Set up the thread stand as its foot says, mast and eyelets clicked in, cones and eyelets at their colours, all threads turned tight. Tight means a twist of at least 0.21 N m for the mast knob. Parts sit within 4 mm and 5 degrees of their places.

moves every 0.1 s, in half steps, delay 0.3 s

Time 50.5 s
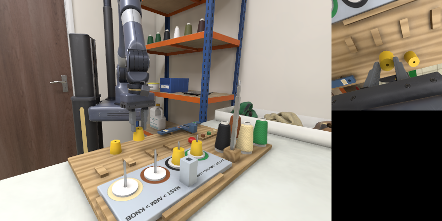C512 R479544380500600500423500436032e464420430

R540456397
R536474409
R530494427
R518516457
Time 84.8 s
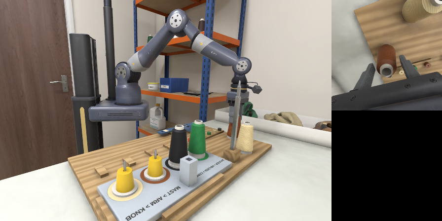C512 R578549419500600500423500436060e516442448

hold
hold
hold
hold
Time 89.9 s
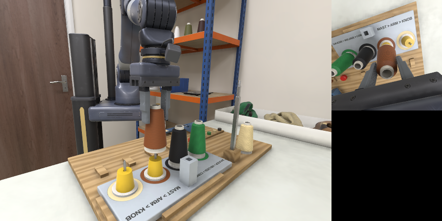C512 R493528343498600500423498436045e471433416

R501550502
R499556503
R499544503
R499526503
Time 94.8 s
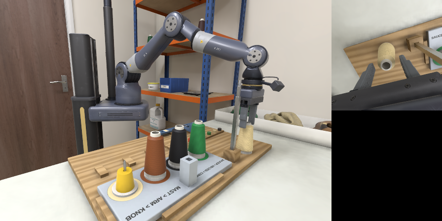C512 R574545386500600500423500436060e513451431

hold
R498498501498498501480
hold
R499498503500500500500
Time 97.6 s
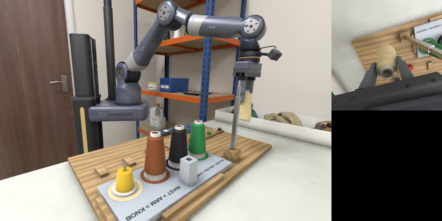C512 R567517389500600500423500436045e503434438

R390482448
R392486436
R394488429500500500500
R396488429
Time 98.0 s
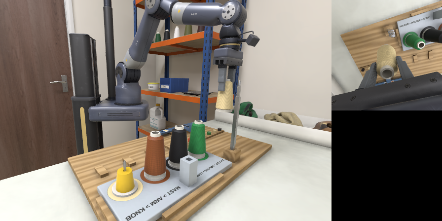C512 R546511383500600500423500436045e489424439

R399490427
R401492425
R400494423
R401494425
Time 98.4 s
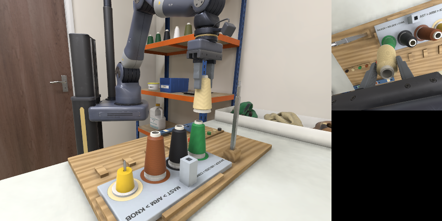C512 R523508368500600500423500436045e479422434

R397498421
R399502421
R404512421
R411524425
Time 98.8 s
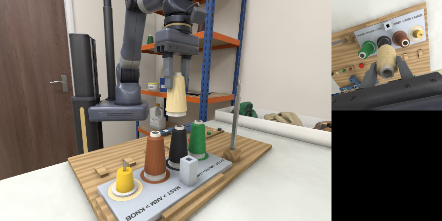C512 R501508350500600500423500436045e471425425

R426546434
R441564446
R467564470
R488548490
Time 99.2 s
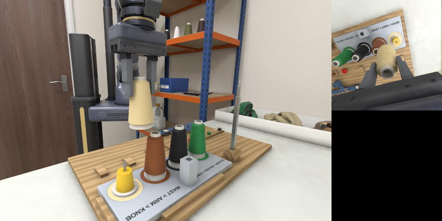C512 R481514334500600501423500436045e464434413

R498524501
R501506502
hold
hold
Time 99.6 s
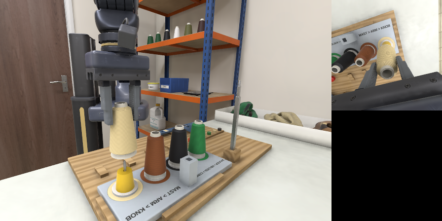C512 R477524329500600500423500436045e463439408

R501498502499500498500
R501500502
R501508504498500501500
R503516503499500503500
R503520503499500503500
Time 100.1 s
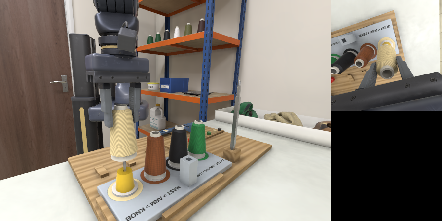C512 R477525329501600500423500436045e463439408

R501522502
R499530503
R501538502
R501550502
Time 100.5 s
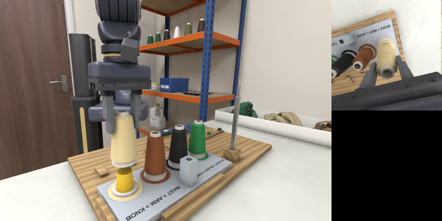C512 R477529329499600499423499436045e463440407

R501556502
R501544502
R499528503
R499512503
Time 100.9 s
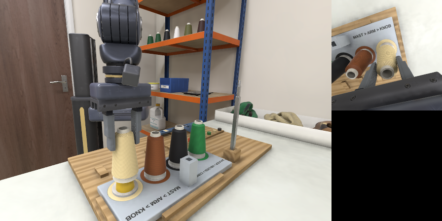C512 R477540329499600499423499436045e464445404

hold
hold
R501500502500500500512
hold
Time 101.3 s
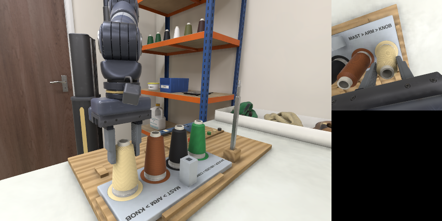C512 R477544329499600499423499436045e464446403

hold
hold
R501490502
R501474502
R501454502
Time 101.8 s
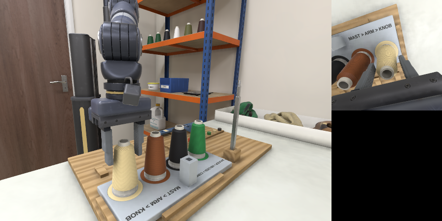C512 R477544329499600499423499436057e464446403

R499440503
R509430507500500500471
R527424515
R554426531
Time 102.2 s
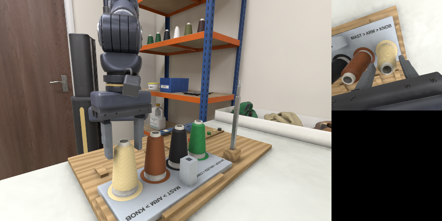C512 R477537329499600499423499436057e464443406

R581438544
R597446551
R602452553
R602454555
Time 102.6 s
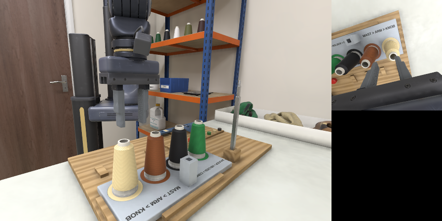C512 R486522334499600499423499436031e468435413

R603454557
R602454555502502499500
R602456555
R602456555
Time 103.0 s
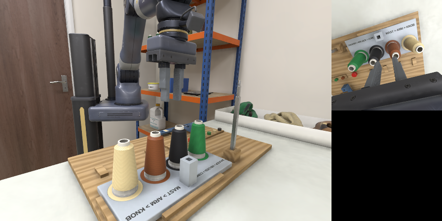C512 R508512345499600499423498436028e477430421

R602454555
R602456555
R600458554
R591470549
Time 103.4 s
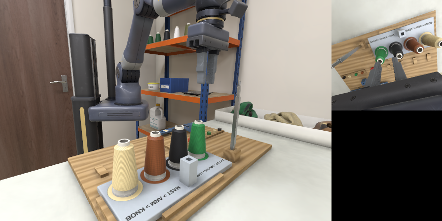C512 R531502357499600500423499437028e486430427

R570496538
R547518527
R519530512
R506528504501500497500
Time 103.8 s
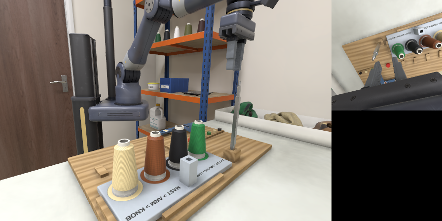C512 R552495368499600500423499437028e496435430

R501514502
R498502501
hold
hold
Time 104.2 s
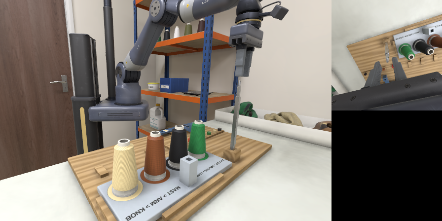C512 R557500370500600500423500437028e498436430

R493514503
R491532505500498500500
R493548505
R497558503
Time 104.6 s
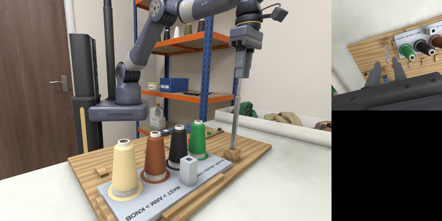C512 R556502370500600500423500437028e498435430

R498560501
R498558501
R498552501
R498542501
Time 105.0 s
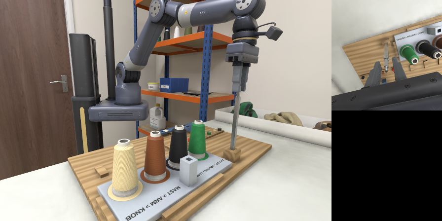C512 R556514371500600500423500436028e498437429

R498522501
hold
hold
R501498502498500501472
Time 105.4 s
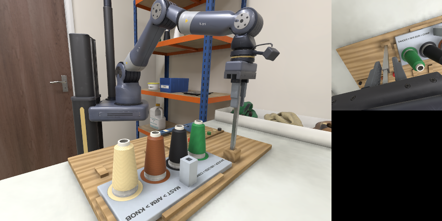C512 R555523370500600500423500436028e500439428

hold
hold
hold
hold
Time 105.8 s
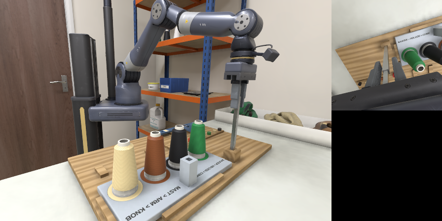C512 R556523371499600500423499436018e500439428

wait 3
R498482501
R498464501
R496448501
R493438498
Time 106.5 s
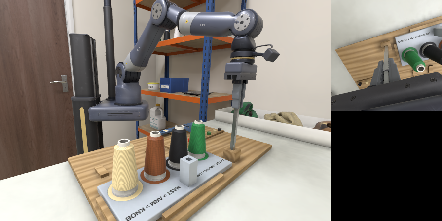C512 R556523371499600500423499436012e500439428

R482430487500500500500
R464432473
R441448452
R419464434
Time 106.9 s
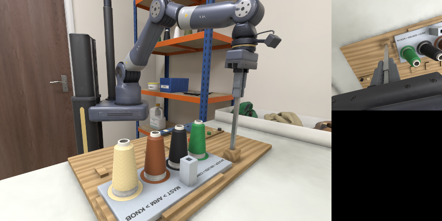C512 R555511370500600500423499436012e497435429

R409474425
R409476424
R409480424500500500500
R410482427
